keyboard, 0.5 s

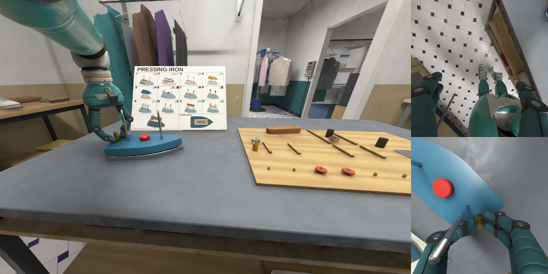R -268 156 381, 2 100 3, -62 4 -78, 14, tips 0 -17 145, 12 15 146, -12 14 146. L -277 -96 -71, 0 100 0, 62 0 78, 126, tips 0 75 145, 12 -74 147, -12 -74 147. Base. Head -52 23. Camera 211, 0 39 92, 100 0 0

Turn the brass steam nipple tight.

R> a2 f1 k1 q58 l2 z5 thumb 0 -2 0 middle 0 2 0
